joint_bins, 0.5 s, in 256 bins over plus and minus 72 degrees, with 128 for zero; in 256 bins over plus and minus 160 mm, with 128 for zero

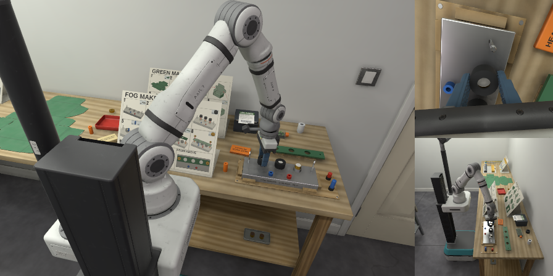R joints 42 39 114 1 28 -148, 420 -323 64, 0 1 -100, 96 27 0, 41. Torso joints 588. Base. Camera -433 -248 734, 81 15 -57, 20 -98 3

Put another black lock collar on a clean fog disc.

128 128 128 128 128 231 72 128 128 128 128
